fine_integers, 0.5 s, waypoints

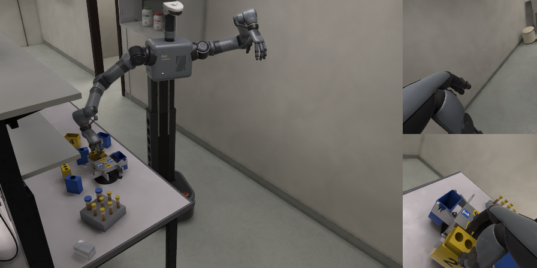R 380 -576 129, 1 0 -100, 95 32 1, 33, tips 17 21 124, 26 71 125, 6 70 125, -14 43 56. L 505 336 659, 0 0 -100, -100 0 0, 96, tips 17 13 122, 29 -106 123, 6 -107 125, -18 -107 121. Base. Camera 1995 -778 1238, -75 41 -53, 44 89 6
38021,-57643,12929,18310,25448,142,3343,1678,2064,12363,2569,7079,12467,560,7035,12455,-1355,4273,5644,50517,33596,65852,22208,-22208,-1,9600,1691,1271,12194,2906,-10601,12348,560,-10692,12459,-1799,-10701,12100,0,0,0

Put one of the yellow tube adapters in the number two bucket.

37991,-57573,12534,18312,25433,135,1846,1724,2919,12211,2569,6675,12366,560,6582,12306,-1332,4206,5671,50464,33643,65855,22207,-22207,8,9600,1691,1271,12194,2906,-10601,12348,560,-10692,12459,-1799,-10701,12100,1,0,2
